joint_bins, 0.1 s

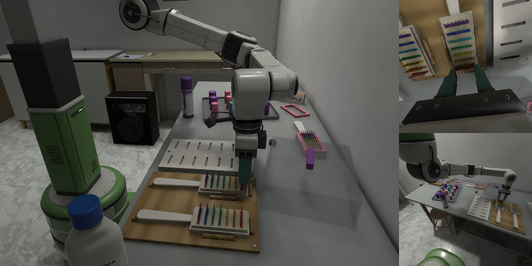R joints 7 72 87 73 -72 -88 -80, 705 -409 914, 0 0 -100, 0 100 0, 42. Torso joints 476. Base. Camera 690 -987 1314, -15 88 -45, 99 15 -3

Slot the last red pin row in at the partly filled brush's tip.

128 127 128 128 128 128 128 103 128 128 128 128
